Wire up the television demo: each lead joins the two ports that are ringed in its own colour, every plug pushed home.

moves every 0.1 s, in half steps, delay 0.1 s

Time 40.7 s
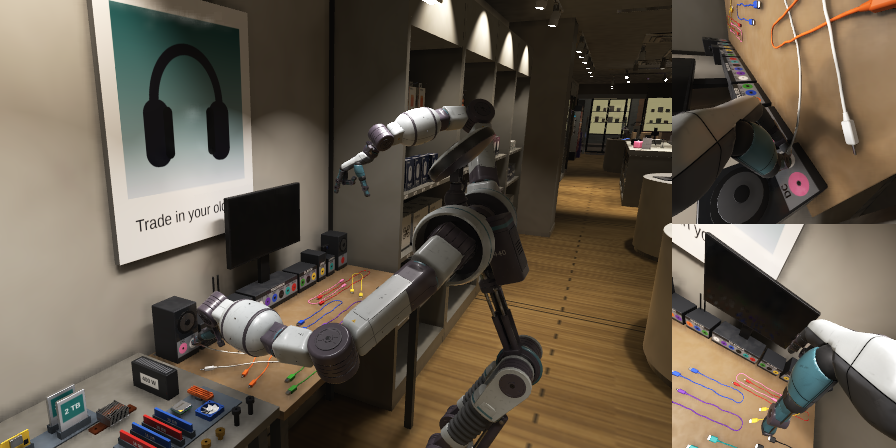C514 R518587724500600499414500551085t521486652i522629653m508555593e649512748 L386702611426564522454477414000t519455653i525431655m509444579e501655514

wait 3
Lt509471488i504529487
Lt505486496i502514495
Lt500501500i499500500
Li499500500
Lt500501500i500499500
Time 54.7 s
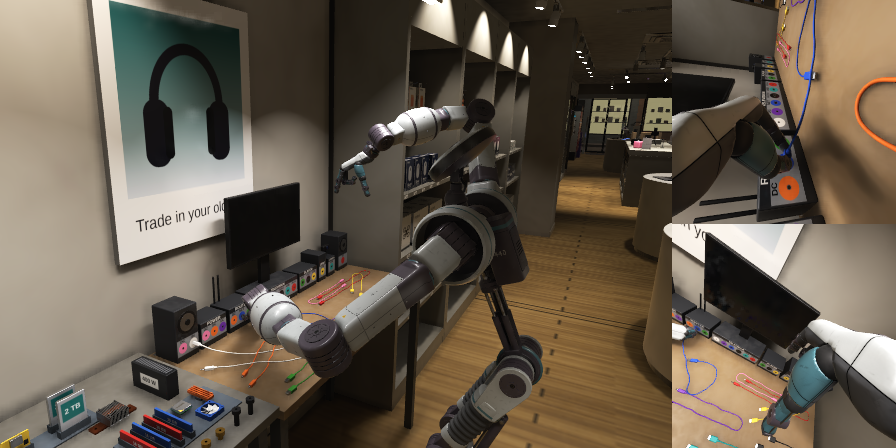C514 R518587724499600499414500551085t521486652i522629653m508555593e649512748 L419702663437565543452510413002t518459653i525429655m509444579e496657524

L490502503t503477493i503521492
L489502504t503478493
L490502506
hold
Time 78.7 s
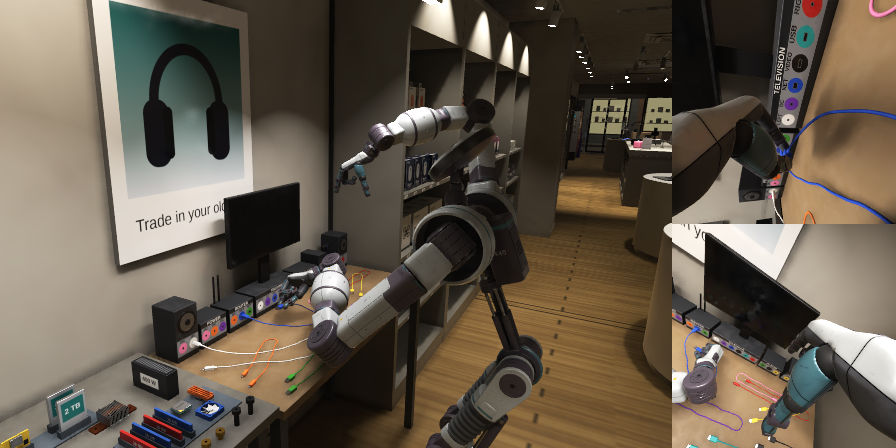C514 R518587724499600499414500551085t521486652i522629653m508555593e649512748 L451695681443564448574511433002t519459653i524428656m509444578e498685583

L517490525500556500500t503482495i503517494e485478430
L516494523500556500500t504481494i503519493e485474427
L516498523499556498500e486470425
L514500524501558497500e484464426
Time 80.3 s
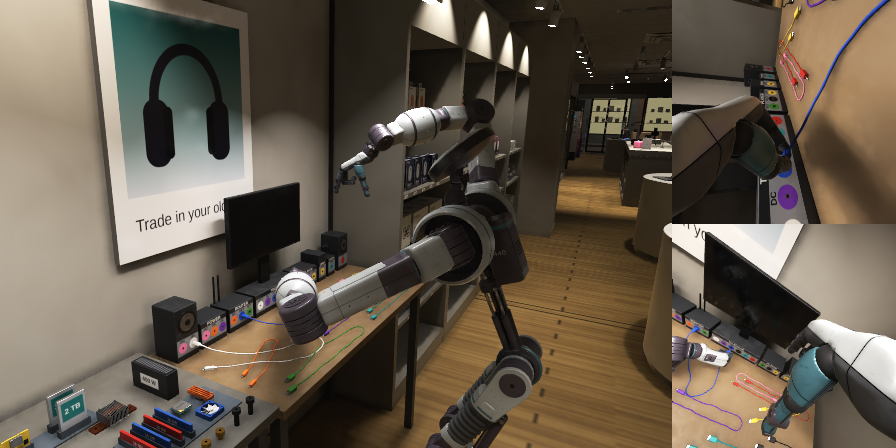C514 R518587724500600499414500551085t521486652i522629653m508555593e649512748 L448703709437565542452509413002t518459653i524429656m509444578e479649554

L500500500t504491498i502509497
hold
Lt503490498
hold
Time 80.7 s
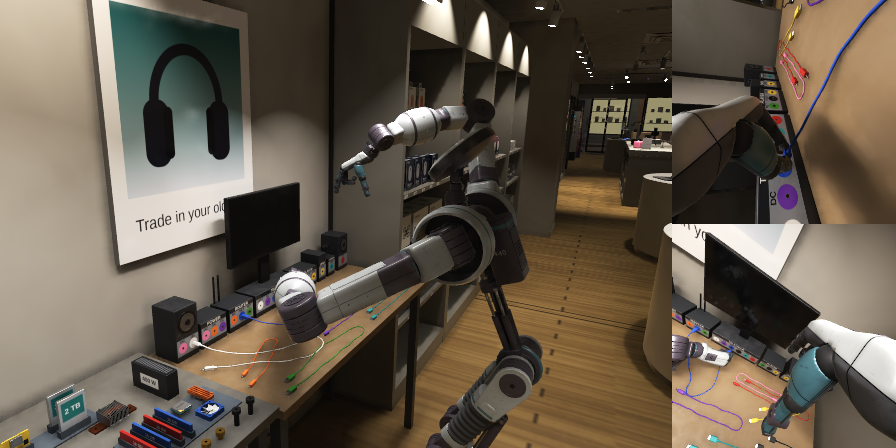C514 R518587724499600499414500551085t521486652i522629653m508555593e649512748 L448703709437566542452509413003t519459653i525429655m509444578e479649554

hold
Lt502488497i501511497
L497500499503498501500
L495498499503494501500
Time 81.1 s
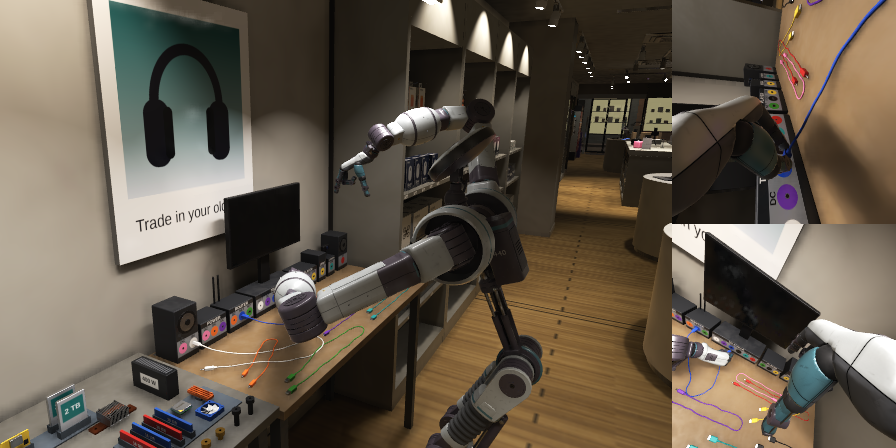C514 R518587724500600499414500551085t521486652i522629653m508555593e649512748 L448703709437565542452510413002t518459653i525428656m509444578e479650554

L492500498502492499500
L493498500500494500500
L496500500501496502500
L499500503
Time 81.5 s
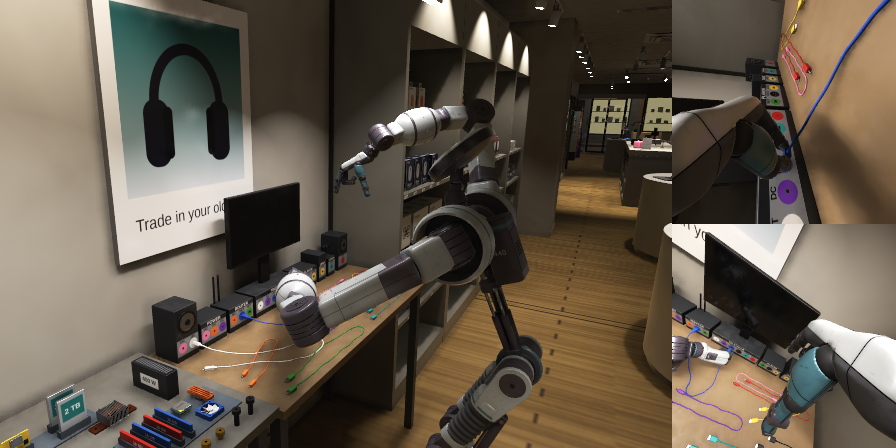C514 R518587724500600499414500551085t521486652i522629653m508555593e649512748 L446702709435565540456510411002t518459653i524428656m509444578e481652554

L497500499
L495498499500500500500
L497500502
hold
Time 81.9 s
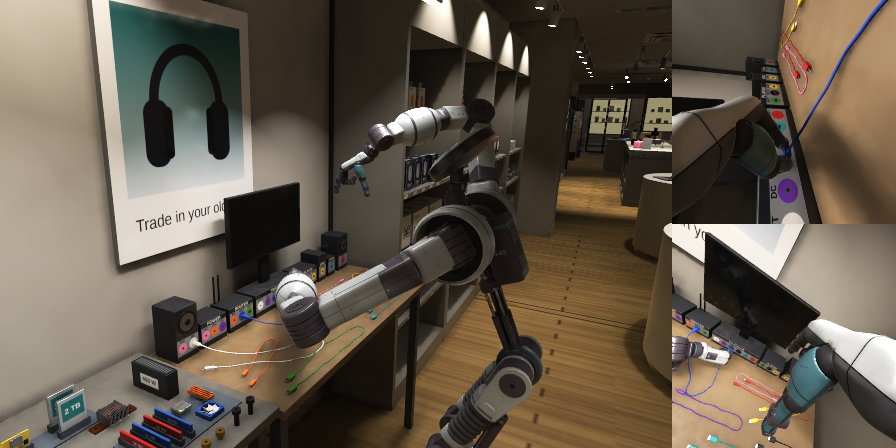C514 R518587724500600499414500551085t521486652i522629653m508555593e649512748 L446702708435565540456511411002t518459653i524428656m509444578e481653554

L497500502
hold
L498500501
L499500503
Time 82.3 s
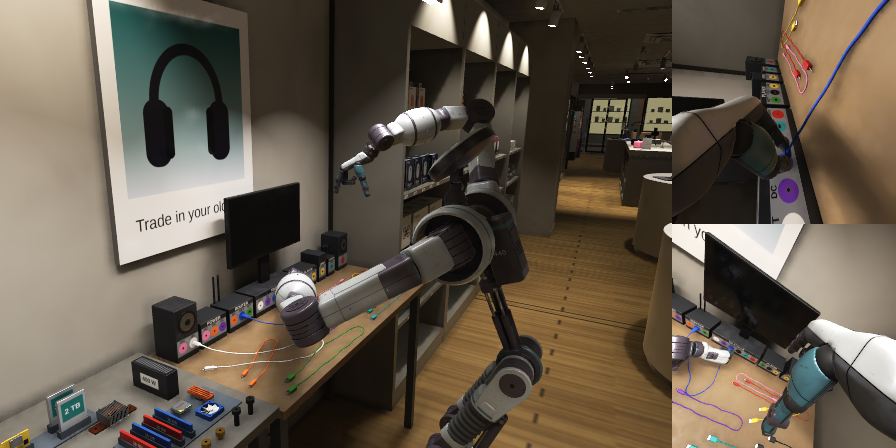C514 R518587724500600499414500551085t521486652i522629653m508555593e649512748 L445702709435565540456511411002t518459653i524428656m509444578e481653554

L497500502
L496500500
L497500502t503488497
L496502505t503486496i502514495
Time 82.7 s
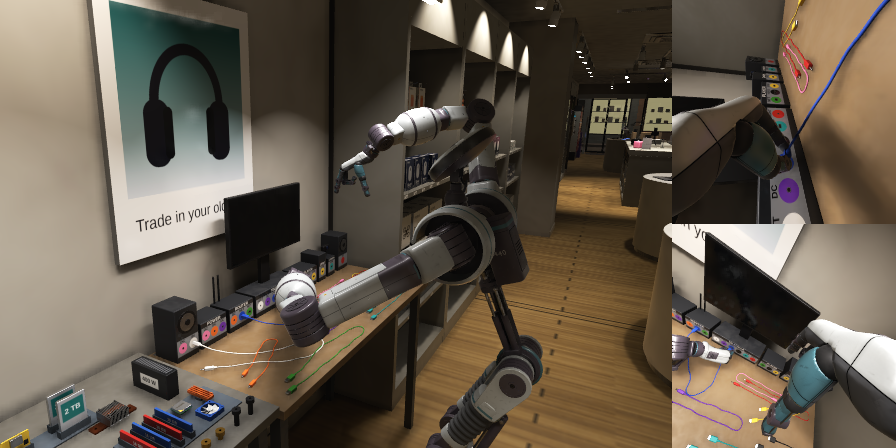C514 R518587724499600499414500551085t521486652i522629653m508555593e649512748 L445702709435565540456511411002t518459653i524428656m509444578e480653555

L494502506t503484495i502516494
L493502504t503482494i503518493
L490502503t503479493i503519493
L490502503t504477492i504521492
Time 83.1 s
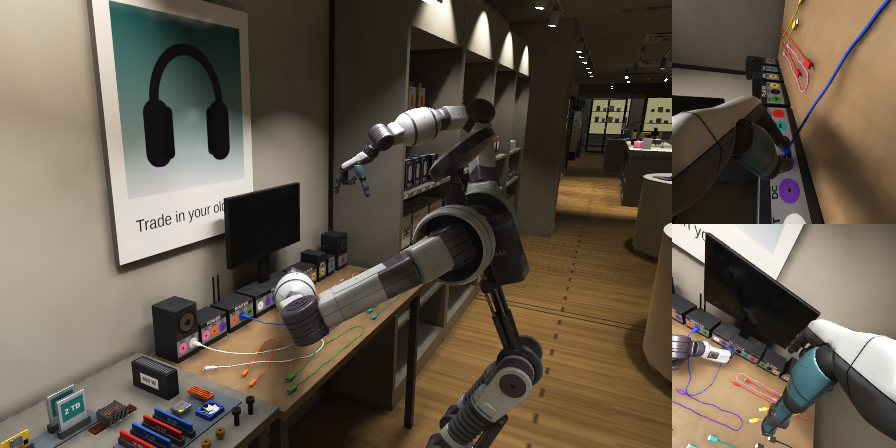C514 R518587724499600499414500551085t521486652i522629653m508555593e649512748 L444702710435565540456511411002t518459653i525429655m509444578e480652555

L490502506500502500500t503478493
L491502505
L498502501500500500500t503478493
L500502500
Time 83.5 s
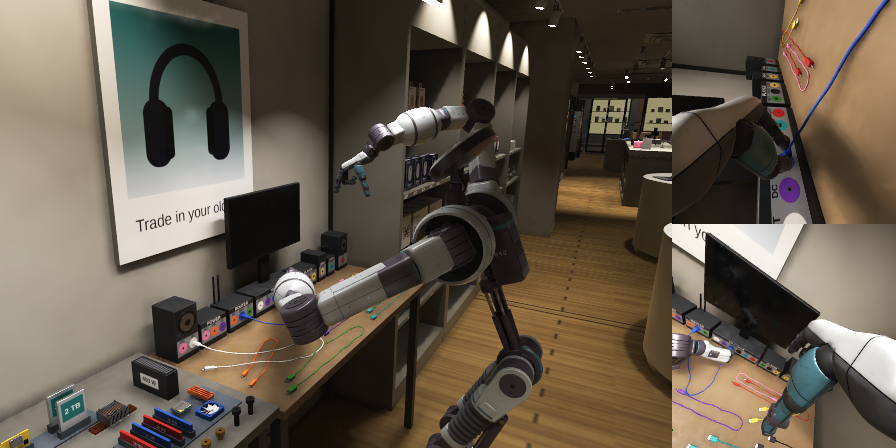C514 R518587724499600499414500551085t521486652i522629653m508555593e649512748 L444702710435565540455511411002t519458653i526429655m509444578e480651556

hold
hold
hold
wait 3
L498500504t505470489i504529488m500500501
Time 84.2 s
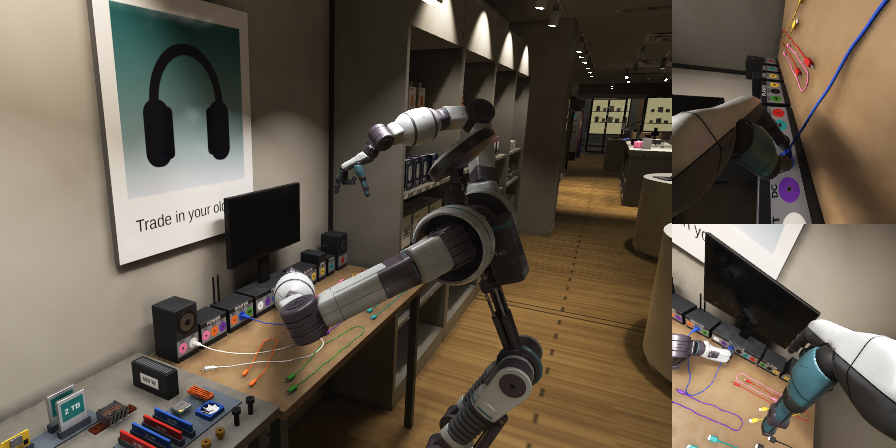C514 R518587724500600499414500551085t521486652i522629653m508555593e649512748 L444702710435565540456511411002t519458653i526429655m509444578e480652555

L494500506500498500500t505468488i504530487
L490502506i505531486
L485502506498502501500
L483502507
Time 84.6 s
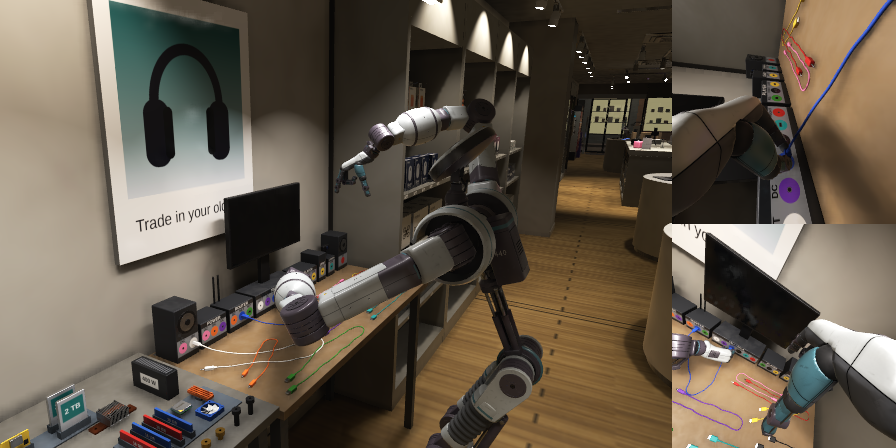C514 R518587724499600499414500551085t521486652i522629653m508555593e649512748 L444702710435565540456510411001t519459653i524430655m509444579e480652556

L480502509500502500500
L478504510500502500500
L476504510
L475504512500504500500
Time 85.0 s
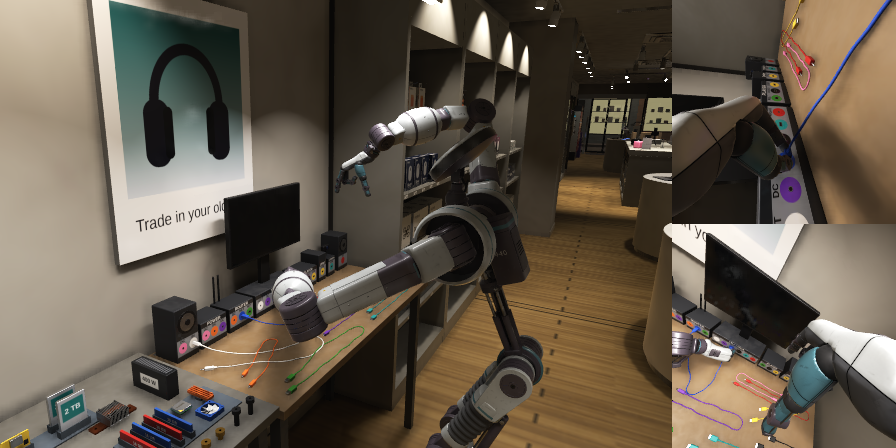C514 R518587723499600499414500551085t521486652i522629653m508555593e649512748 L442702711436566540455510411002t519459653i524430655m509444579e479650557

L475502512
L477502511
L497504502500500500500
L498504504500498500500
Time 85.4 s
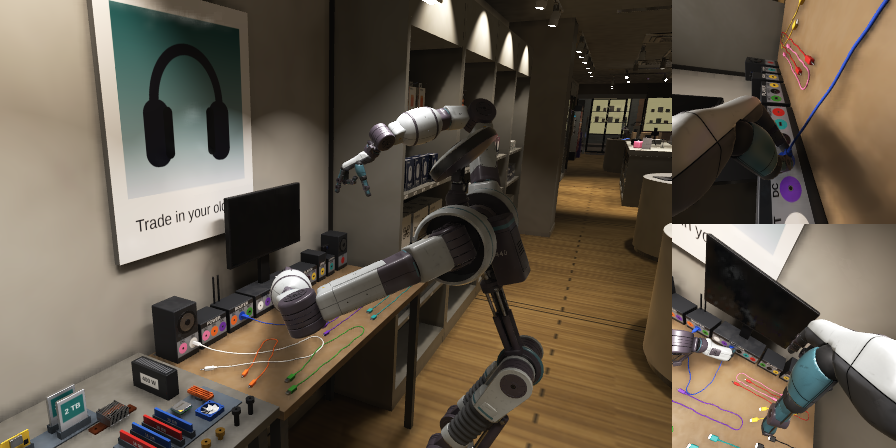C514 R518586723499600500414500551085t521486652i522629653m508555593e649512748 L442702711437566541454510412002t519459653i524430655m509444579e478648557

hold
hold
hold
hold
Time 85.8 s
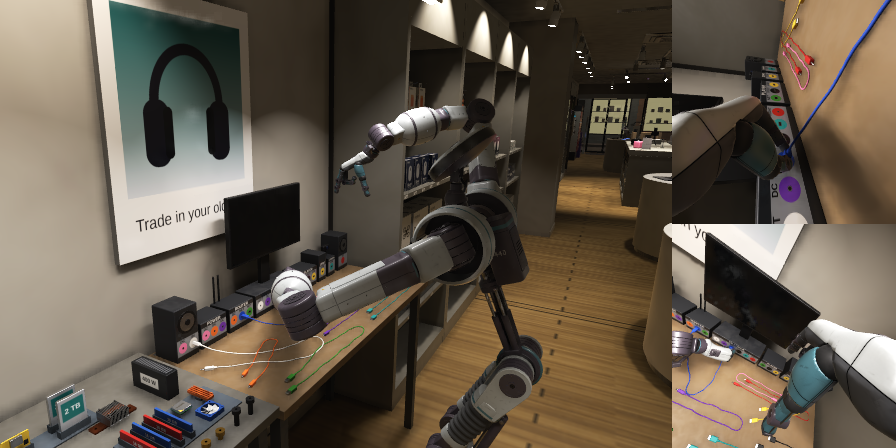C514 R518587724499600499414500551085t521486652i522629653m508555593e649512748 L442702711437566540454510412002t519459653i524430655m509444579e478649557

hold
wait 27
Lt506468488
L498502501
hold
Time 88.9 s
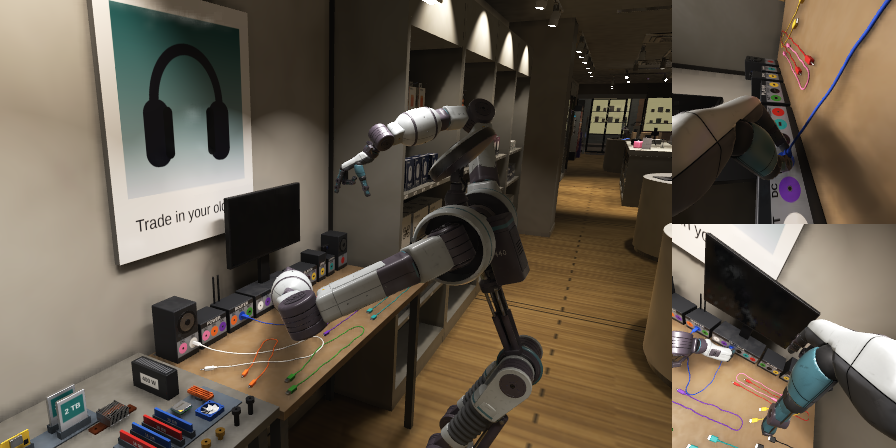C514 R518587724499600499414500551085t521486652i522629653m508555593e649512748 L442702711436566541454510412002t519459653i524430655m509444579e478649557

hold
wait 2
L500500500
hold
hold
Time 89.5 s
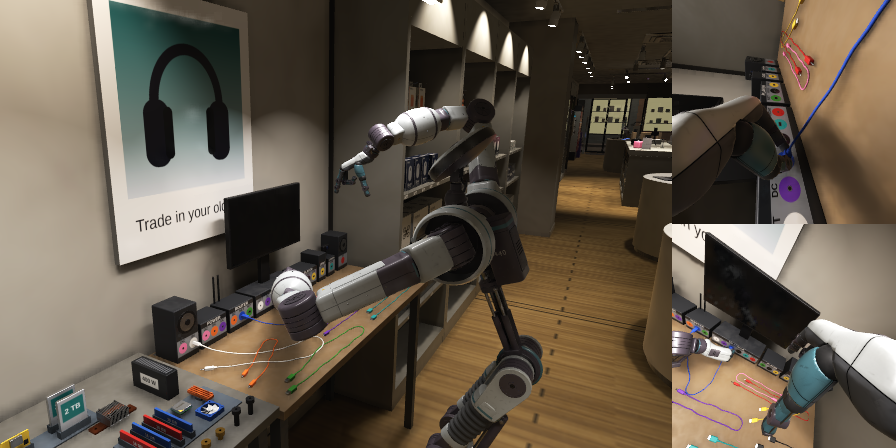C514 R518587724500600499414500551085t521486652i522629653m508555593e649512748 L442702711437566541454510412002t519459653i524430655m509444579e479649557

hold
L498500501t504478493i504521492
L495500503500498500500t501495499i501505499
L494500506501498502500t500501500i500499500
hold
L495502503t499500500i499499500
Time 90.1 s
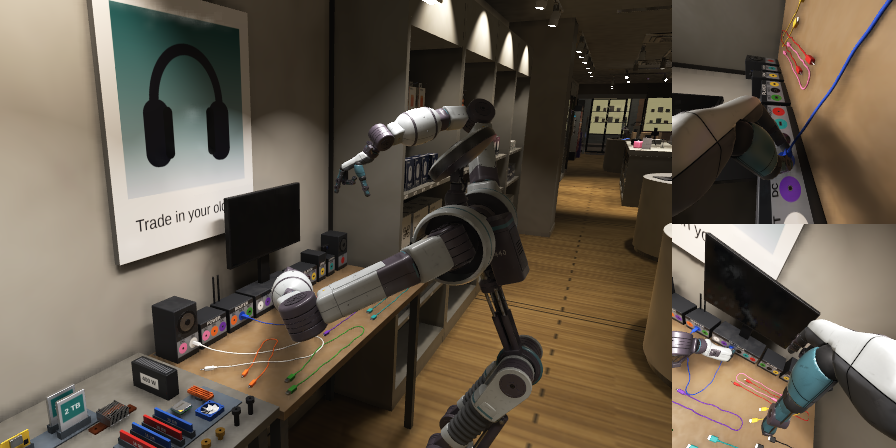C514 R518587724499600499414500551085t521486652i522629653m508555593e649512748 L442702711436565540455511411004t519461654i525428656m509444579e479650557

Lt499500500
Lt499503499i499497499
Lt501506499i499491499m500502504
Lt502509499i498486498m500501504
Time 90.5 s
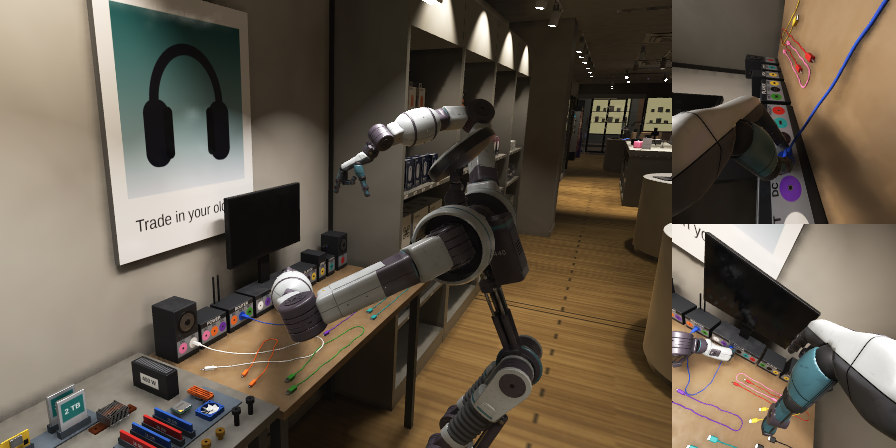C514 R518587724500600499414500551085t521486652i522629653m508555593e649512748 L441702711436565540455511411006t519462654i524427656m509444579e479650557

Lt503506500i499490500m500501509
Lt502501500i500496500m500500505
hold
Lm500500503
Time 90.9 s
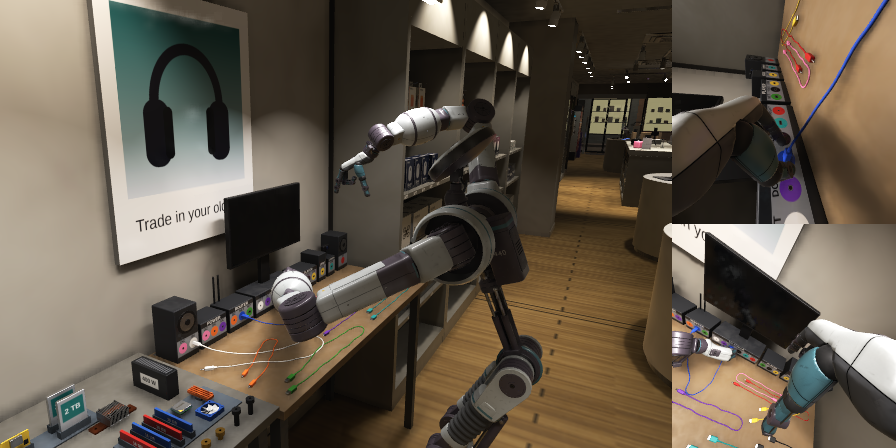C514 R518587724500600499414500551085t521486652i522629653m508555593e649512748 L442702711436565540455511411019t521469653i523415655m509446587e479650557

hold
L503494498500498500500
L513478490500494500500m500500503
L527462479499488498500
L545454462498474497500m500500503
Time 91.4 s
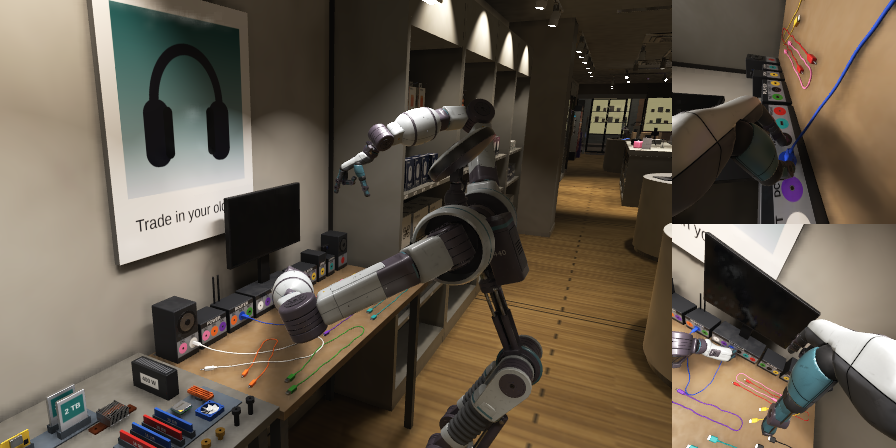C514 R518587724500600499414500551085t521486652i522629653m508555593e649512748 L443701710435565539457510411017t521468653i523416655m509446590e480651556

L557458448500462496500
L562468440500452496500
L561476441500448496500e536562498
L559486442500446496500e532556511
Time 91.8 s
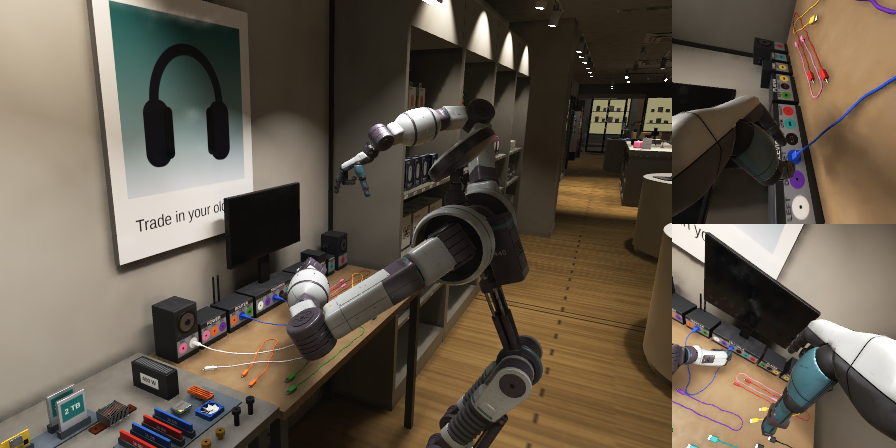C514 R518587724499600499414500551085t521486652i522629653m508555593e649512748 L456692698429568519484511402017t521468653i523416655m509446593e488665551

L557492443500446496500e531556521
L555498444501446495500e530556531
L555500444501446495500e529554538
L555500444500446496500e529552546
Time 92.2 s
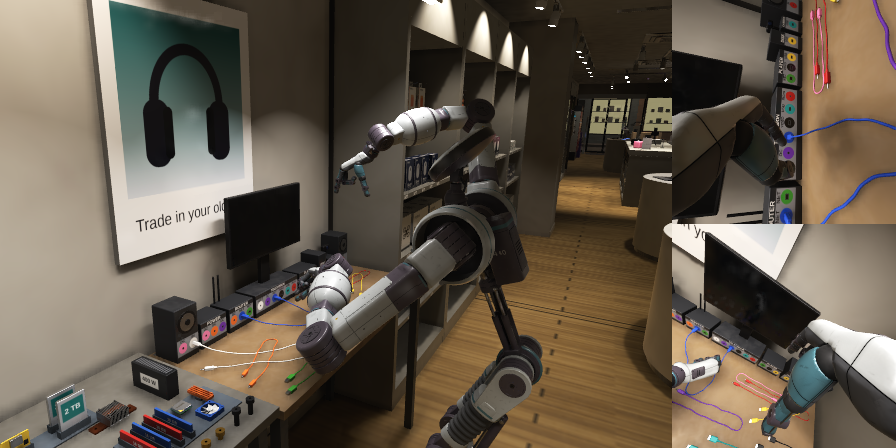C514 R518587724500600499414500551085t521486652i522629653m508555593e649512748 L468690685430571492523512403017t521468653i523416655m509446593e495676555

L555502444500446496500e529550550
L555506444501446495500e530550552
L550506450501452495500e527542549
L535506465498466497500e521528539
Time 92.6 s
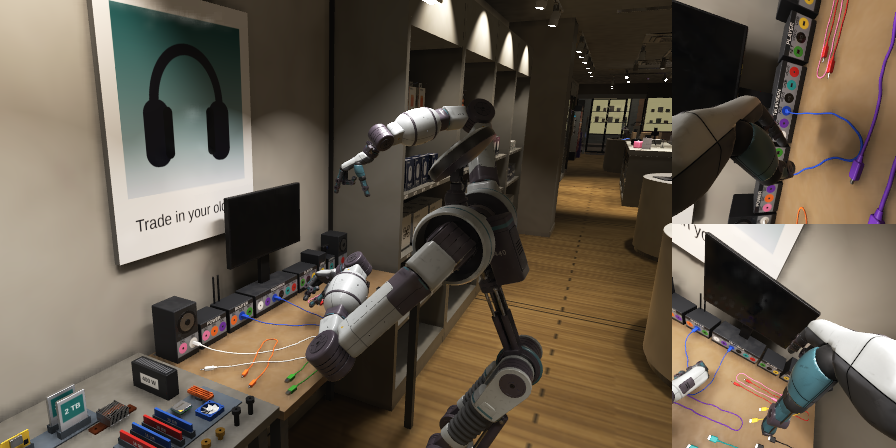C514 R518587724500600499414500551085t521486652i522629653m508555593e649512748 L480690672440574469557512419017t521468653i523416655m509446593e501686563

L521504481497478499500e512516528
L515504486499484498500
L514506485499484498500
L516500491500486500500e535536524
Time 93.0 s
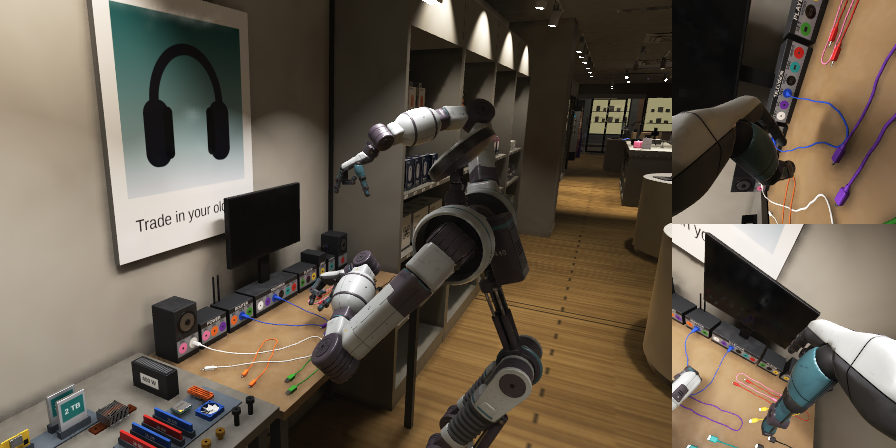C514 R518587724500600499414500551085t521486652i522629653m508555593e649512748 L485691667447575460569512429017t521468653i523416655m509446593e504689567

L517498493502488499500e590582535
L516504479501482497500e639610539
L521510465499474498500e654606544
L527512459500468500500e655586551
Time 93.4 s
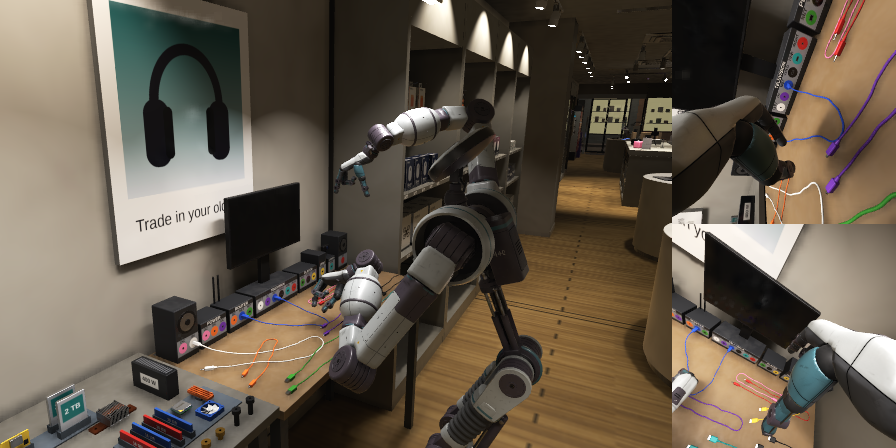C514 R518587724500600499414500551085t521486652i522629653m508555593e649512748 L488691665452577457576511436017t521468653i523416655m509446593e520704573

L527518463500470500500e628562541
L522518473498478501500e587534526
L511512487497488502500e544514511
Le514504504
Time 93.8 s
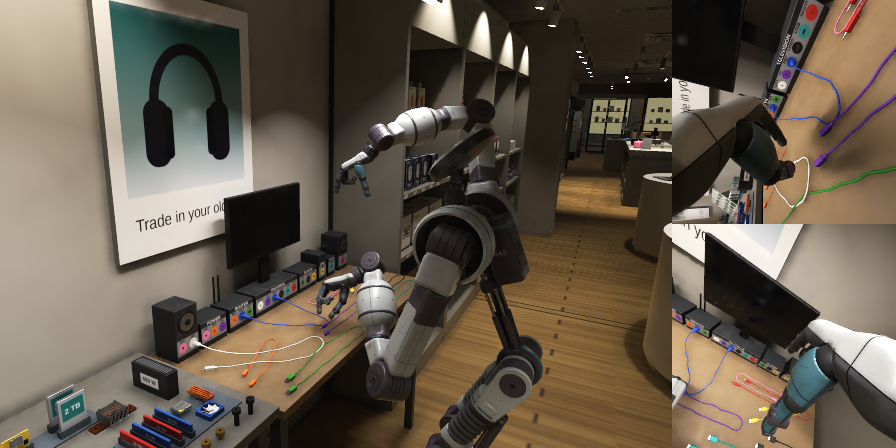C514 R518587724499600499414500551085t521486652i522629653m508555593e649512748 L495694657463577449588511453017t521468653i523416655m509446593e549718581

hold
L500502500
L500500500500500500500
hold
